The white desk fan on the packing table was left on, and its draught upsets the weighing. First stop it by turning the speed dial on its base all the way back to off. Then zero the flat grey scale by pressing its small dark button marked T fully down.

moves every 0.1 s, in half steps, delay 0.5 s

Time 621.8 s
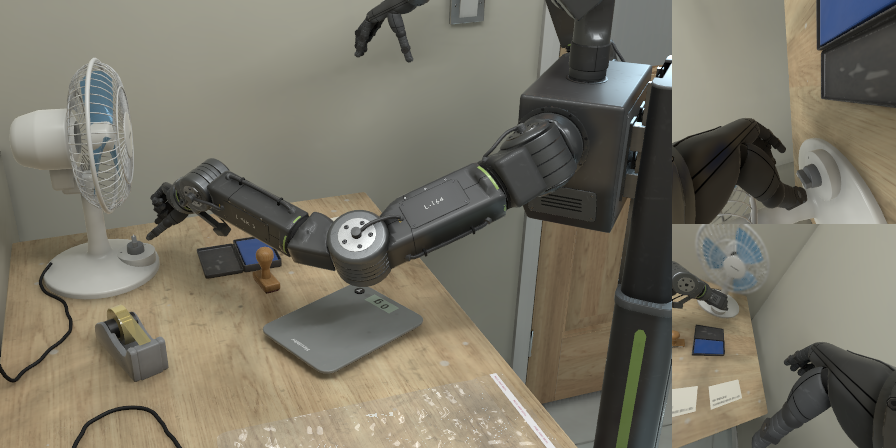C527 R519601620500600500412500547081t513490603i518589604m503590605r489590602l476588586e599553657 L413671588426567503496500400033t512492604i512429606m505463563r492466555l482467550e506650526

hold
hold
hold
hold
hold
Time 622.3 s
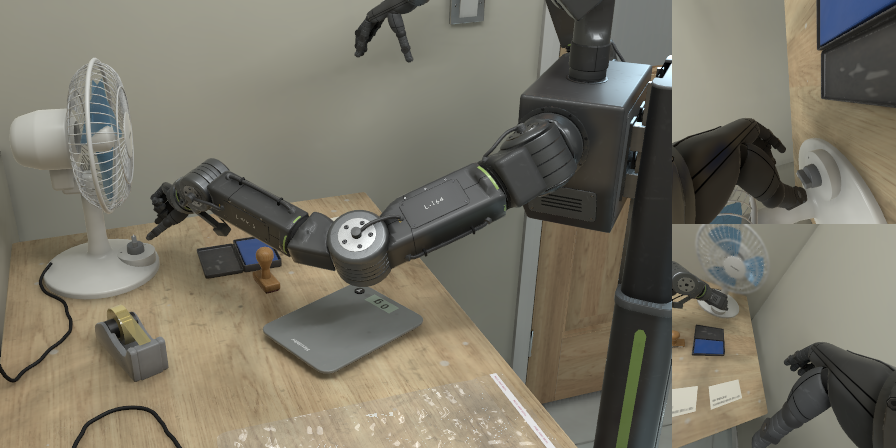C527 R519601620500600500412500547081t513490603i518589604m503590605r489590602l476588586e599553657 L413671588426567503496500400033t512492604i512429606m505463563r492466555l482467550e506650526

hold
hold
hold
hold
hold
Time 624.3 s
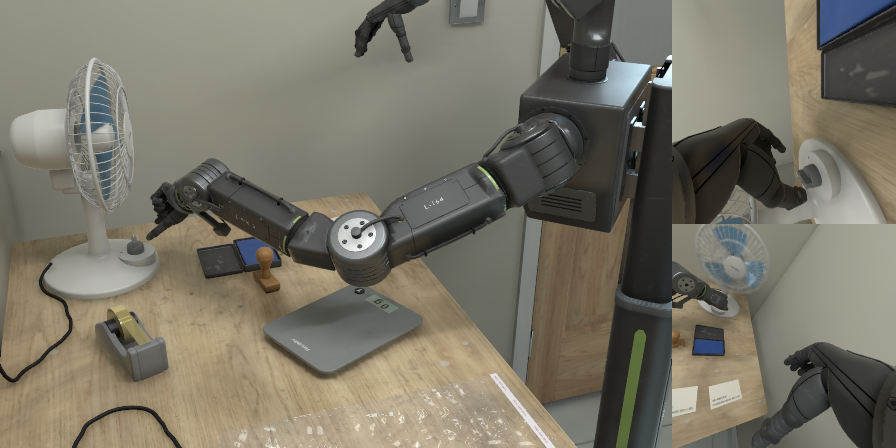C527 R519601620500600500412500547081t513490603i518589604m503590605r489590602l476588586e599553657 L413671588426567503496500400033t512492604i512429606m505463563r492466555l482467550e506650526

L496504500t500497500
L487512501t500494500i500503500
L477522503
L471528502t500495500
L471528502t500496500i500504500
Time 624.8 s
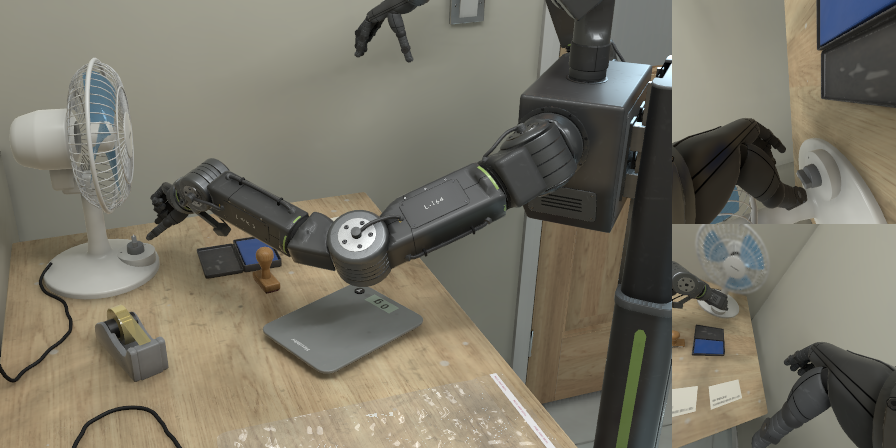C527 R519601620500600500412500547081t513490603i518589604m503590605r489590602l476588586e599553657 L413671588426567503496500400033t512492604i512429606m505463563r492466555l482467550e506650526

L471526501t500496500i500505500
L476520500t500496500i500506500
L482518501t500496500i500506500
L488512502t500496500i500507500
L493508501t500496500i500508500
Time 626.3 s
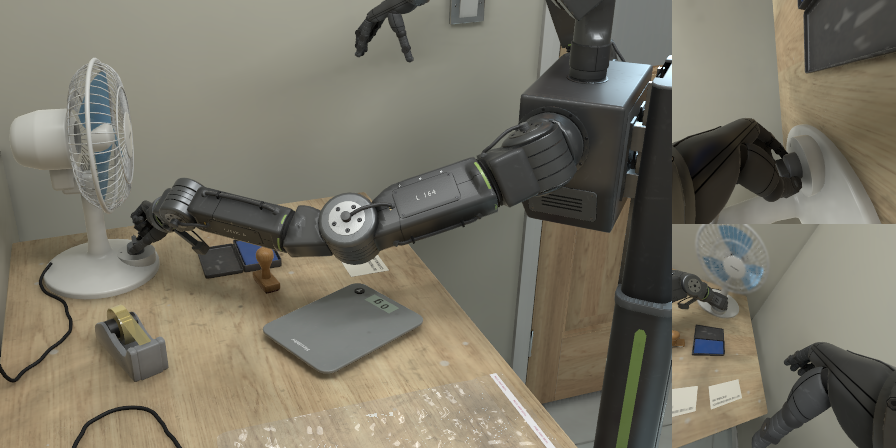C527 R519601620500600500412500547081t513490603i518589604m503590605r489590602l476588586e599554657 L403680589426567501499500400015t513480604i513442605m505463560r492466554l482467548e503649539

L499498506500458500500m500500498r500500498l500499498
L499498506500456500500r500499498
L500500504500456500500m500499498
L500500504499456502500t502489498i502510498l500499499
L499498502499458502500t503487497i502511497r500499499
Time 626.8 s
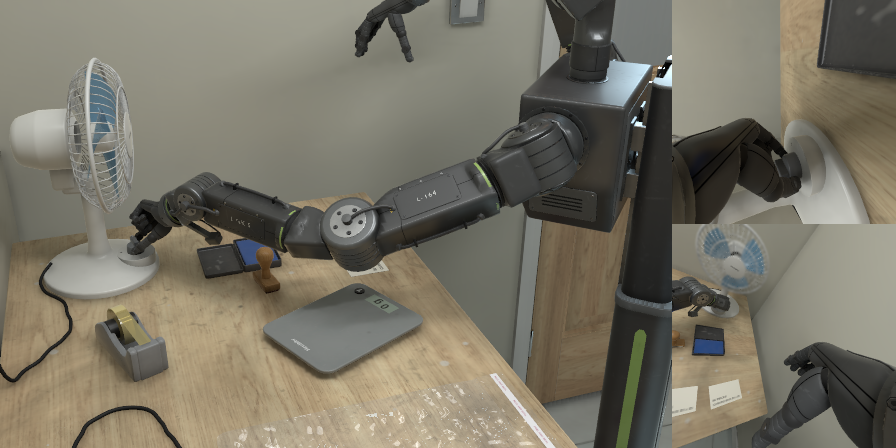C527 R519601620500600500412500547081t513490603i518589604m503590605r489590602l476588586e599554657 L403680589428567480527500404014t512479604i512442605m505463556r492467550l482467545e503651539

L499498502499460502500t503485496i502513497
L501498503500468500500t503484496i502514496
L501498503500476500500r499499499
Lt502486497i502513497
Lt502488497i501511497
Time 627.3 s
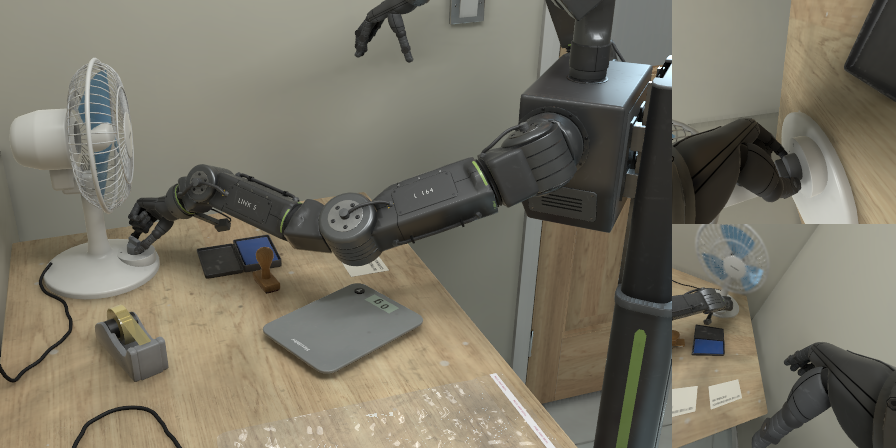C527 R519601620500600500412500547081t513490603i518589604m503590605r489590602l476588586e599554657 L403680590438567459555500417015t511481605i513443605m505462553r492466548l482465543e503651546

Lt502486496i501513496r500499500
Lt502490498i501508498
Lt502493498i501505499
Lm500500501r500500501
Ll500500501
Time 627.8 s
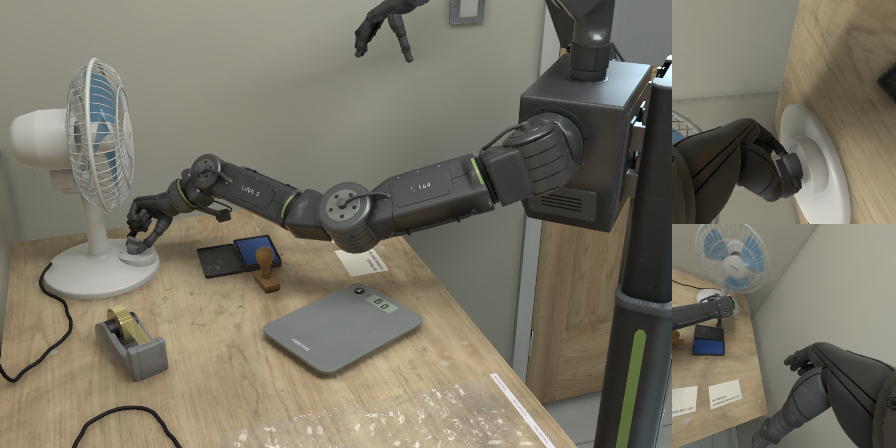C527 R519601620500600500412500547081t513490603i518589604m503590605r489590602l476588586e599554657 L402680590447567448570500429015t512480605i513443605m505462553r491464547l482465543e503650553

Lr500501501
hold
Lt501494499i500504499m500500501
Lt500498500i500501500m500500501r500499500
Lt500501500i500499500m500500499
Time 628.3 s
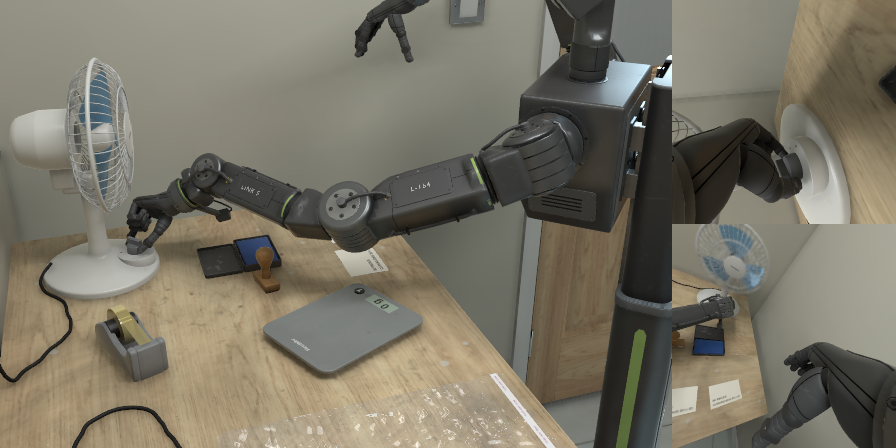C527 R519601620500600500412500547081t513490603i518589604m503590605r489590602l476588586e599554657 L402680590447567448570500429016t513481604i513443605m505462553r491464548l482465543e503650553

Lt500501500i500499500m500500499
Lt500502500i500498500
Lt500502500i500497500
Lt500506500i500494500m500500502r500501501l500501501
Lt500504500i500494500m500501505r500500502l500500502
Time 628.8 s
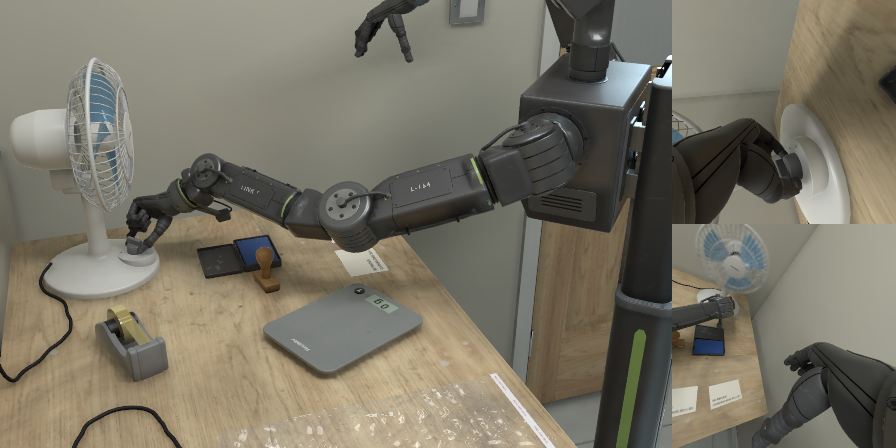C527 R519601620500600500412500547081t513490603i518589604m503590605r489590602l476588586e599554657 L402680590447567448570500429017t512482604i512442605m505462554r492464548l481465544e503650553

Lm500500505r500502503l501501504
Lm500500505r500501503l500500503
Lm500500504
L504498500500504500500r500500502l500500501
L504498500500512500500m500500502
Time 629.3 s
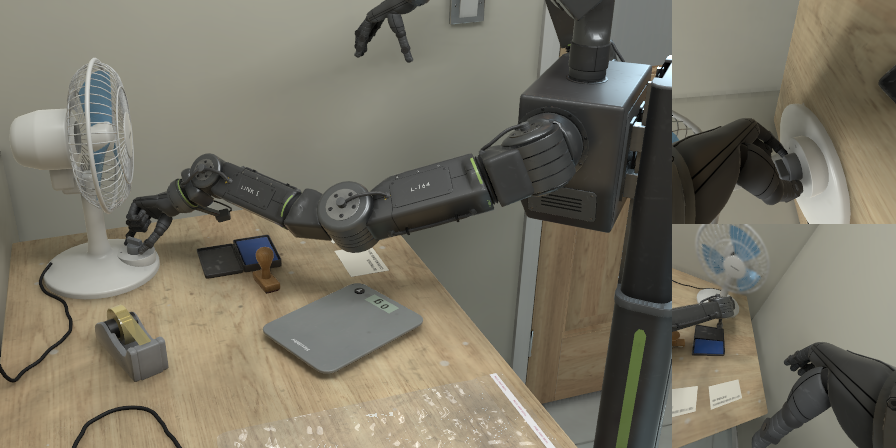C527 R519601620500600500412500547081t513490603i518589604m503590605r489590602l476588586e599554657 L402680590447567448570500429024t512486604i512437605m505463555r492464549l481466545e503650553

L505498498500522500500r500500502
L506498496500532500500l500500501
L506498496500538500500
L506498496500542500500r500501501
L506496496500542500500r500501501l501501501
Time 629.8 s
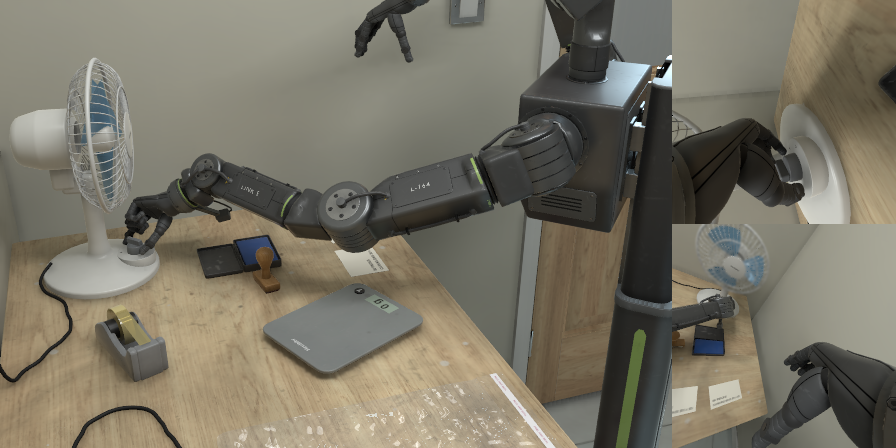C527 R519601620500600500412500547081t513490603i518589604m503590605r489590602l476588586e599554657 L402680590446567449569500428026t512488604i512434605m505463561r492465553l481466548e503650552

L506498496500542500500
L506498496500542500500
L504498495500544500500
L505496493500544500500
L504496495500542500500
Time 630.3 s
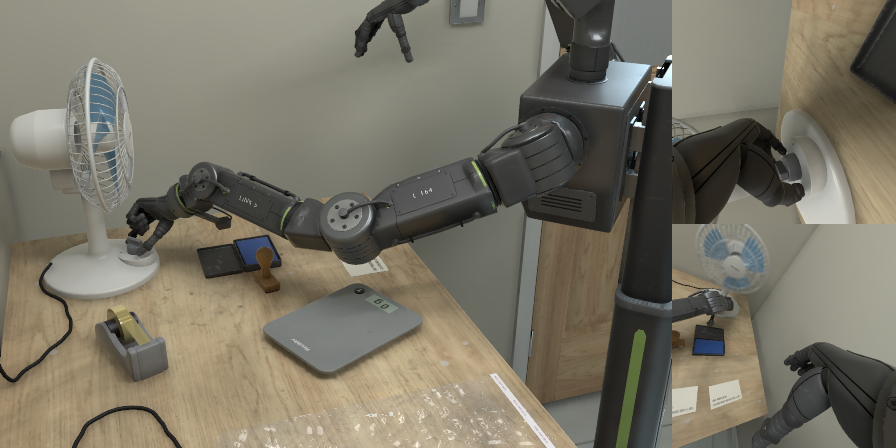C527 R519601620500600500412500547081t513490603i518589604m503590605r489590602l476588586e599554657 L403680589436567463550500413026t512488604i512434605m505463562r492466555l481466549e503651543

L504496495502540501500
L503496497502538501500
L503496497502532501500
L504496500499524502500
hold
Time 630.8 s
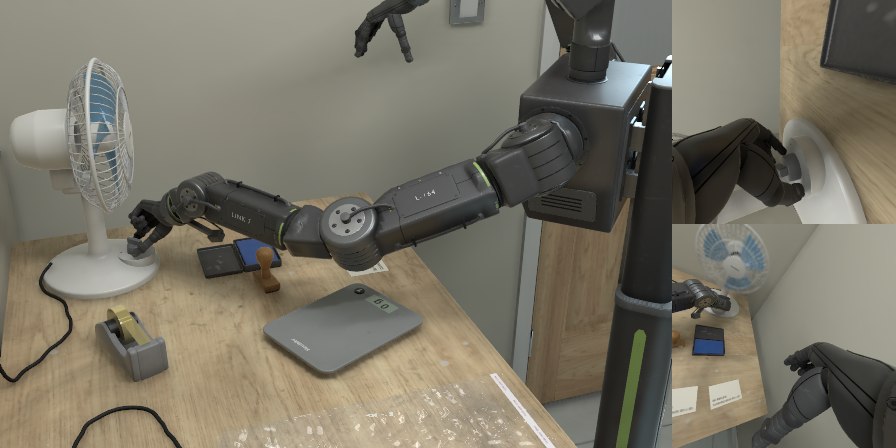C527 R519601620500600500412500547081t513490603i518589604m503590605r489590602l476588586e599554657 L403680589427567484520499402027t512488604i512434605m505463562r492466555l482467550e503650538

hold
hold
hold
hold
hold
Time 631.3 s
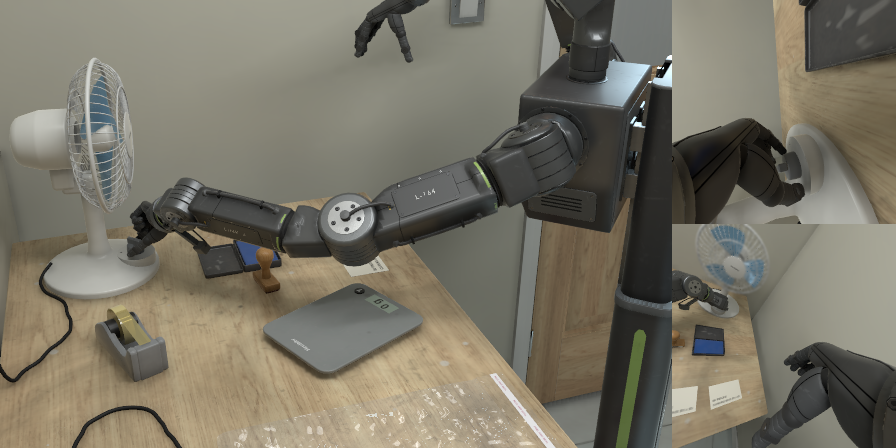C527 R519601620500600500412500547081t513490603i518589604m503590605r489590602l476588586e599554657 L403680589425567502497500400027t512488604i512434605m505463562r492466555l482467550e502648539

L506496501
L508496501
hold
hold
hold
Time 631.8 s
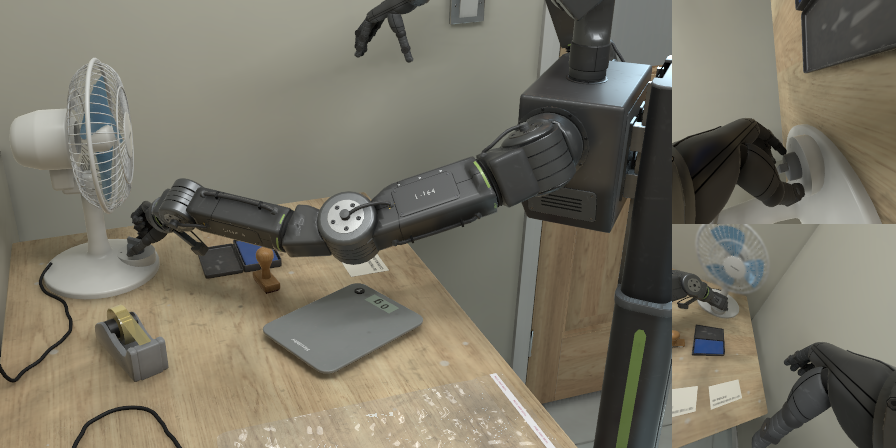C527 R519601620500600500412500547081t513490603i518589604m503590605r489590602l476588586e599554657 L403680589425567503496500400027t512488604i512434605m505463562r492466555l482467550e502648540

hold
hold
hold
hold
hold
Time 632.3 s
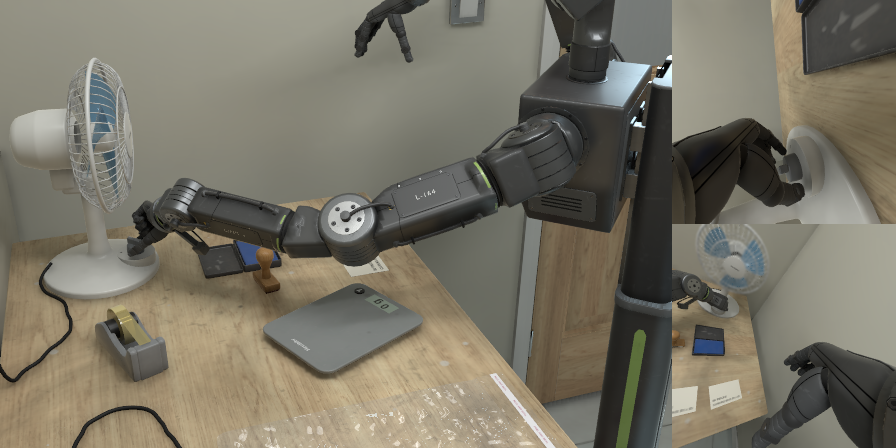C527 R519601620500600500412500547081t513490603i518589604m503590605r489590602l476588586e599554657 L403680589425567503496499400027t512488604i512434605m505463562r492466555l482467550e503649539

Lt500494500i500506500
Lt500489500i500511500
Lt501496500i501503500
Lt501492499i501508499m500500498r500500498l500500499
Lt501487497i502513497m500500497l500500498
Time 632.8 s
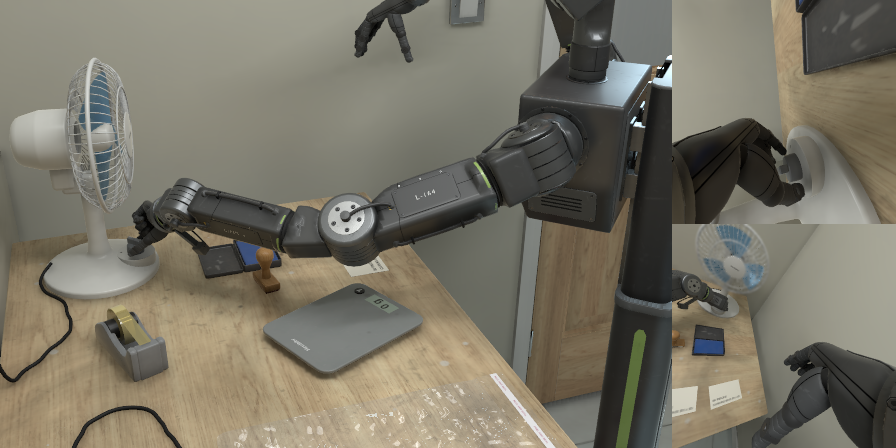C527 R519601620500600500412500547081t513490603i518589604m503590605r489590602l476588586e599554657 L403680589425567503496500400027t512488604i512434605m505463562r492466555l482467550e503649539

Lt501485496i501514496r500500497l501500498
L504496502500498500500t501485496i501514496m500500497l501500498
L504496502500492500500i502514496r500500498l501500498
L504496502500484500500m500500497r500500498l500500498
L505496504500472500500r500500498l500500498
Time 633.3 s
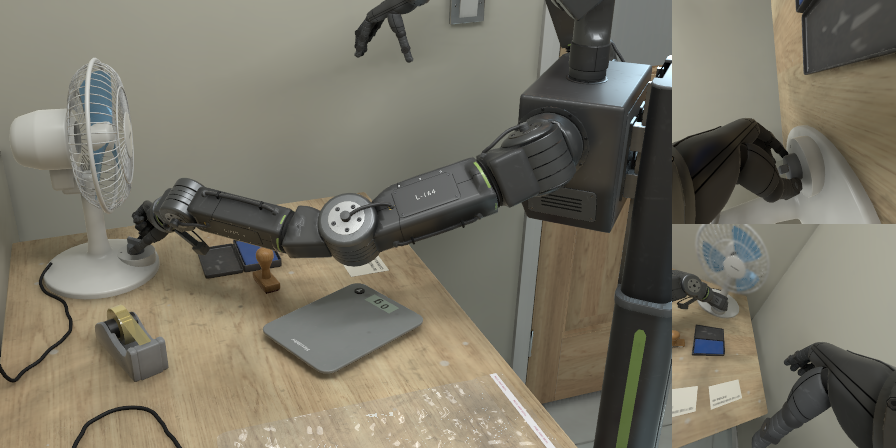C527 R519601620500600500412500547081t513490603i518589604m503590605r489590602l476588586e599554657 L403680589425567503496500400016t513480604i513441605m505463561r492466554l482467549e502649539

L504498506500464500500e500498489
L504498506500460500500m500500498r500500498l500500498
L503498508502458501500
L503498508502456501500
L501496507502454501500m500499498r500499499l500499499
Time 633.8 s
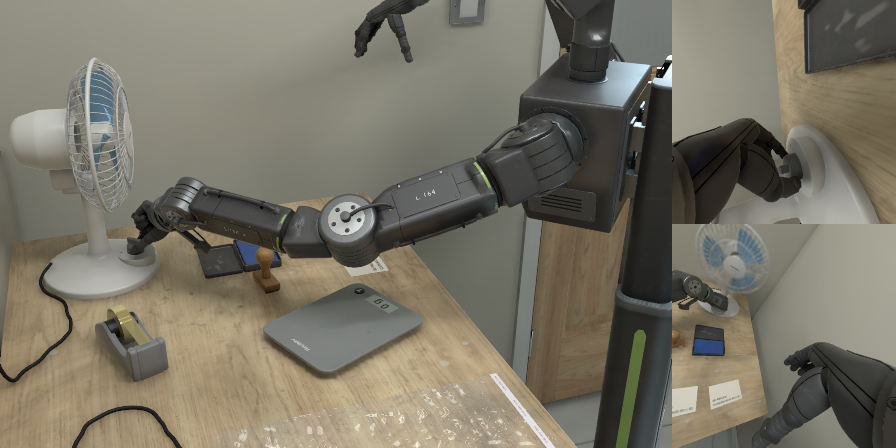C527 R519601620500600500412500547081t513490603i518589604m503590605r489590602l476588586e599554657 L403680589426567499501500400014t512480604i513442605m505463557r492467551l482467546e503649538

L501496507500454500500
L501496507500454500500
L501498507499454502500
L499496506499456502500t502485496r499499499l500499499
L499496506499456502500
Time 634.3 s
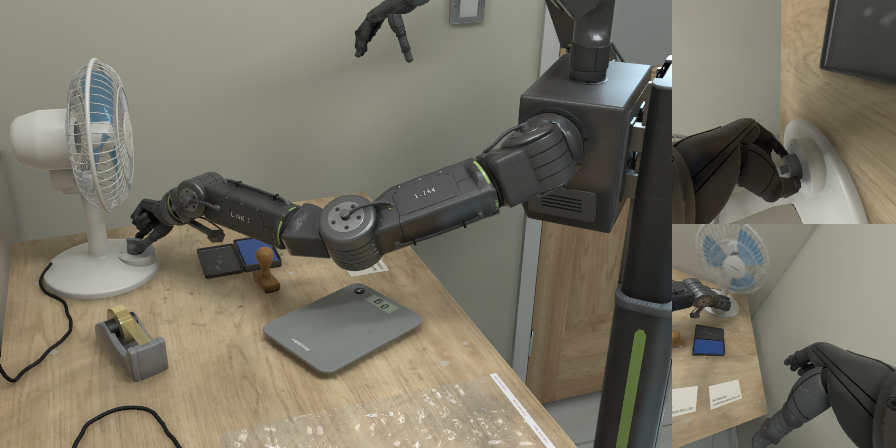C527 R519601620500600500412500547081t513490603i518589604m503590605r489590602l476588586e599554657 L403680589429567477531500405014t512480604i513442605m505463554r492467549l482467544e503649538

L502496505500462500500
L502498505500472500500
L503498503500482500500t503484496i501512497r500499499
hold
hold
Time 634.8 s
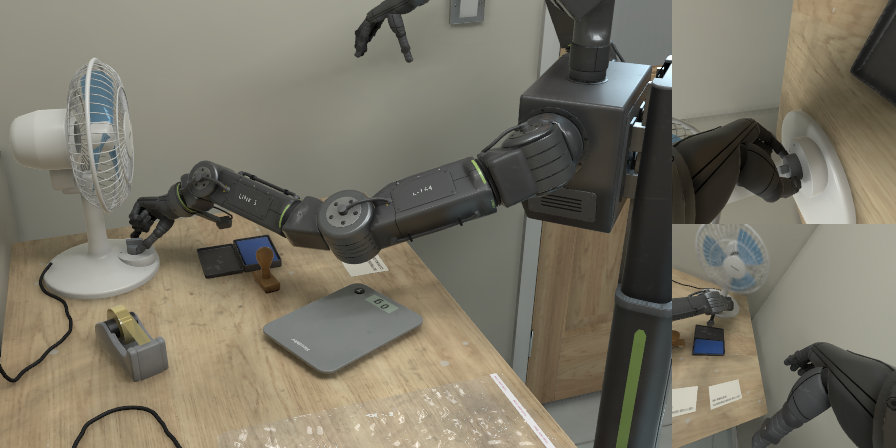C527 R519601620500600500412500547081t513490603i518589604m503590605r489590602l476588586e599554657 L403680590440567455560500420015t512480604i513443605m505462553r492465548l482465543e502650548

hold
L505496502t504487497i501509498
L509494504t501496499i500503499
L518492510t500501500i500499500
L528486516501500498500t500501500i500499500
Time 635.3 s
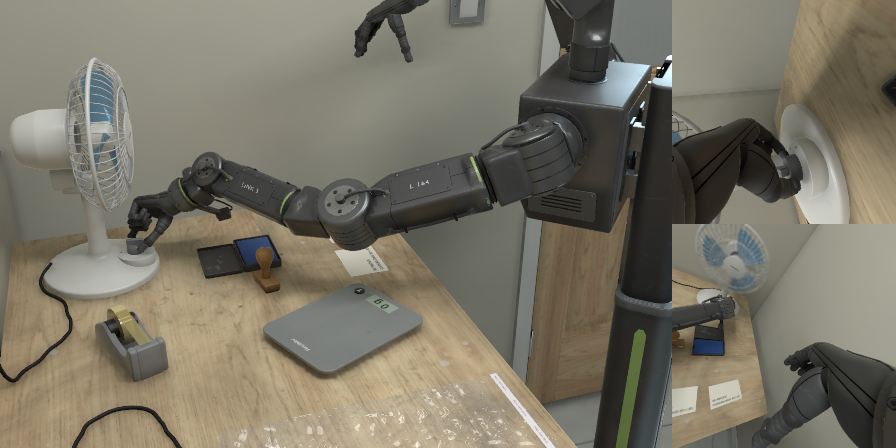C527 R519601620500600500412500547081t513490603i518589604m503590605r489590602l476588586e599554657 L403680590448567447572501431015t511481604i514443605m505462553r491464547l482465543e502649553

L555472524502506495500t500502500i500499500
L581456524506514487500t500505500i500496500m500500501r500501501l500500501
L604442512508524482500t501509500i500490500m500501504r500501503
L613434497512530477500t501508500i499490500m500502506l500501503
L617432477513534475500m500501506r500501506l501502505e511492396
L617434466514534473500t501502500m500500505e514474388
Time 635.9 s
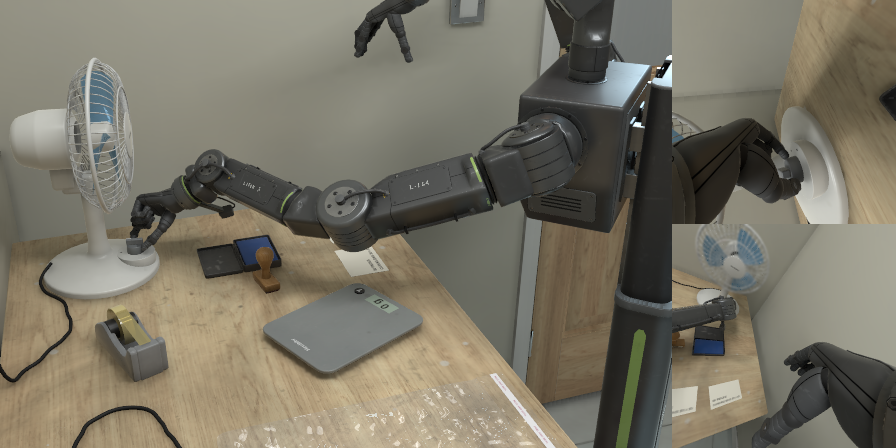C527 R519601620500600500412500547081t513490603i518589604m503590605r489590602l476588586e599554657 L405678592448567447572500431017t511482604i513442605m505462553r491464547l482465542e503650551

L618440455512536473500r500500502l500500503e516450378
L618444449513536471500m500500502r500500502l500500501e522430374
L619450443513536471500l500500501e532426377
L619456438513534471500
L619464436513534471500r500500501l500500501
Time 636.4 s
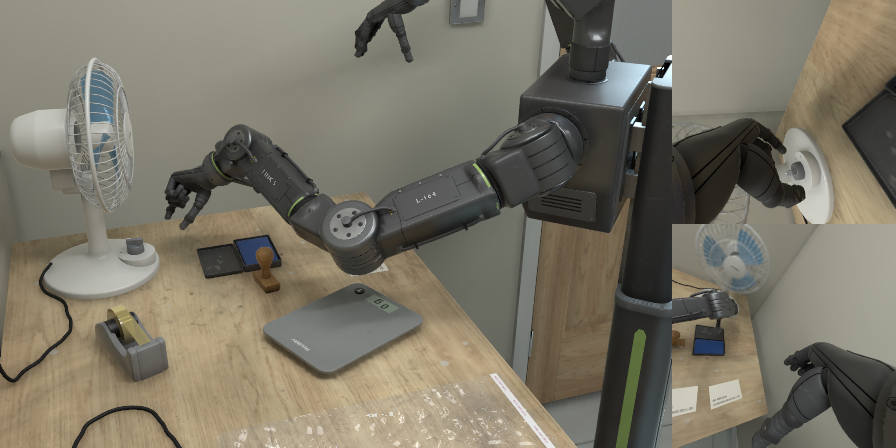C527 R519601620500600500412500547081t513490603i518589604m503590605r489590602l476588586e599554657 L426667593449577462558497418031t512491604i513431605m505464559r492466552l482467547e505650531

L618470436515534471500
L619480436515534470500l501500501
L619486436515536470500
L619496436513536471500
L619508438513536471500
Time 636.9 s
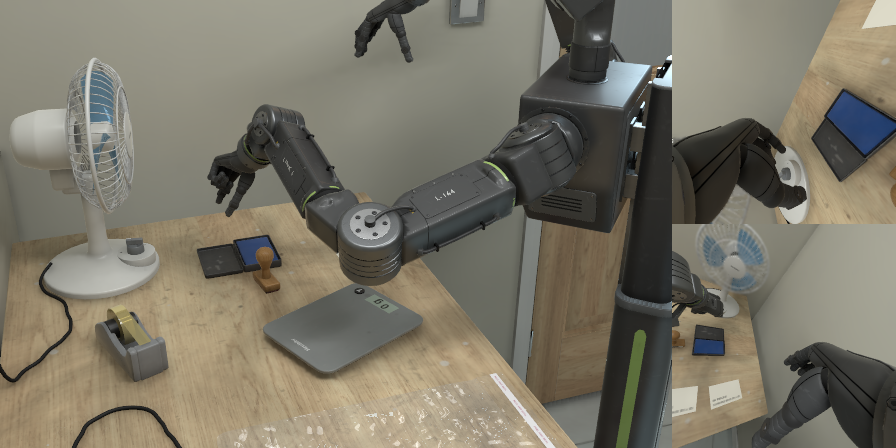C527 R519601620500600500412500547081t513490603i518589604m503590605r489590602l476588586e599554657 L451657582458589481535496406031t513491604i512431605m505464562r492466555l482467549e512638505

L618522440515534471500
L614536445515534471500
L605554450515534471500
L594572456514534473500
L574590465513530475500
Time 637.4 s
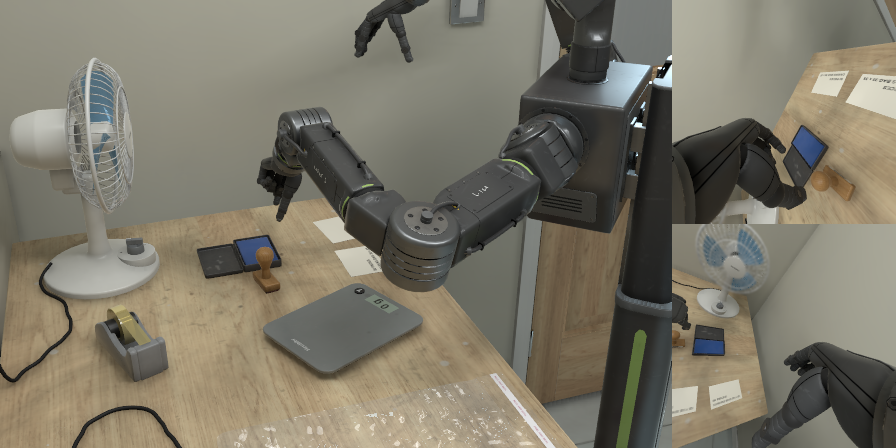C527 R519601620500600500412500547081t513490603i518589604m503590605r489590602l476588586e599554657 L476654569474596499509501400031t513491604i512431605m505464562r492466555l482467550e530625485

L557598475511526479500
L535586485506516485500
L520564494
L510536498
hold
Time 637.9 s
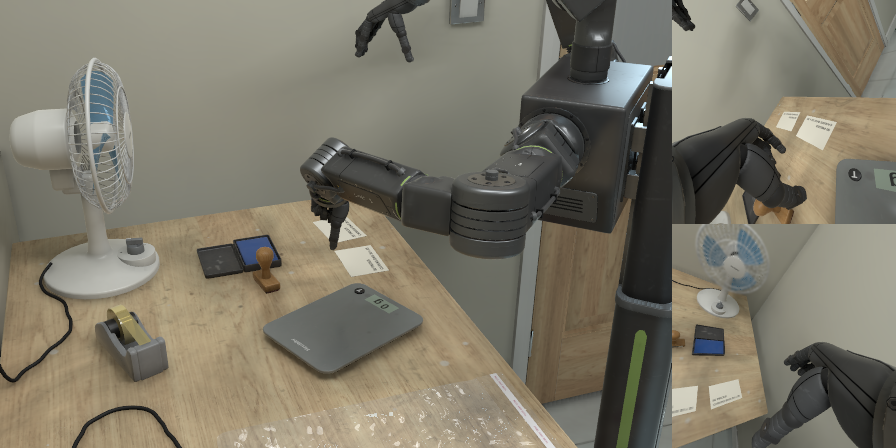C527 R519601620500600500412500547081t513490603i518589604m503590605r489590602l476588586e599554657 L499665559494599513485512402031t513491604i512431605m505464562r492466555l482467550e545612477

hold
hold
hold
hold
hold
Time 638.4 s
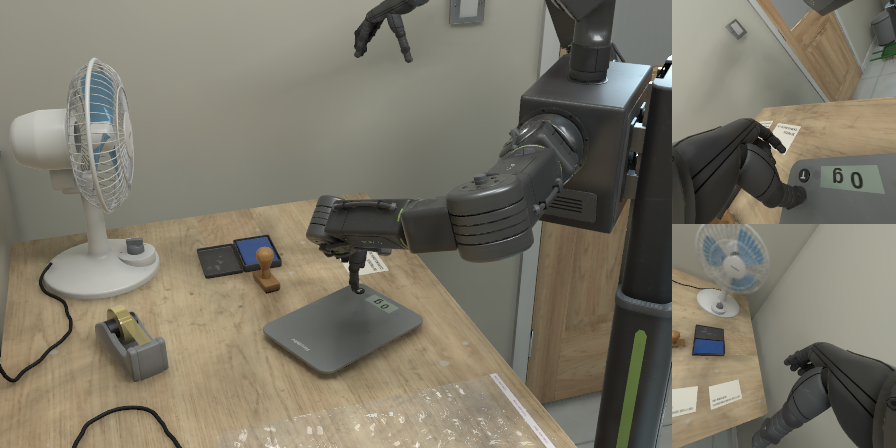C527 R519601620500600500412500547081t513490603i518589604m503590605r489590602l476588586e599554657 L505680556504599517477517404031t513491604i512431605m505464562r492466555l482467550e544614478

L502498501
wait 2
Lt504498501i500496500m500500501
Lt524486499i501486499m499501513r500501504l500501501
L502500501t542466489i505470493m498476538r499493529l499500514
Lt541449474i506462484m498432537r495457545l494483533
Lt517442463i508466480m499415511r494420526l486447530
L502498501t492452467i506480485m500437488r495426500l484435508
